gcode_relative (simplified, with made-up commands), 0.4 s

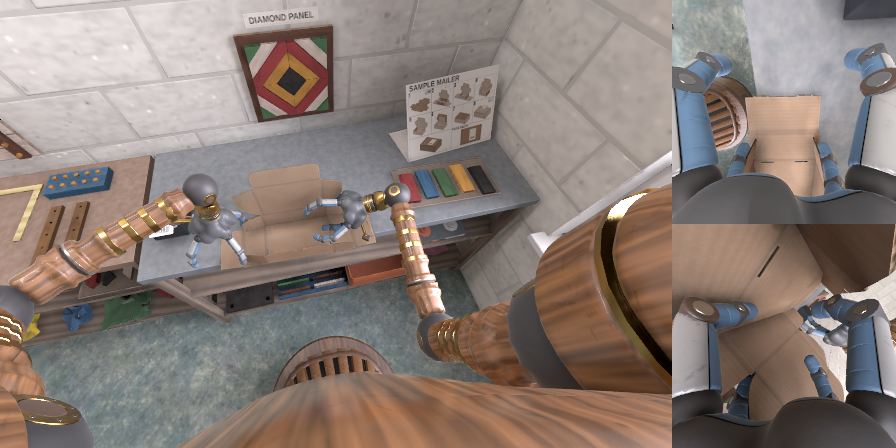R 588 -61 891, 15 89 -43, 7 42 90, 106, tips 0 -62 178, 63 0 179, 0 64 179, -63 0 179. L 578 275 880, 1 19 -98, 74 66 14, 191, tips 0 109 175, 99 0 178, 1 -102 177, -101 0 177. Base. Camera 96 -12 1694, 50 -11 -86, -22 -97 0

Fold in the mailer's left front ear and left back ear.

T1 G91 G1 X0.0 Y0.0 Z0.0 A0.0 B0.0 C0.0 S134.9
T2 G91 G1 X-0.7 Y-8.5 Z2.3 A-0.7 B0.2 C-0.1 S195.4
T2 M100 (thumb) 0.0 11.9 -1.4
T2 M100 (index) 17.1 0.0 -1.2
T2 M100 (middle) -0.2 -17.1 -0.6
T2 M100 (ring) -17.2 -0.2 -1.1
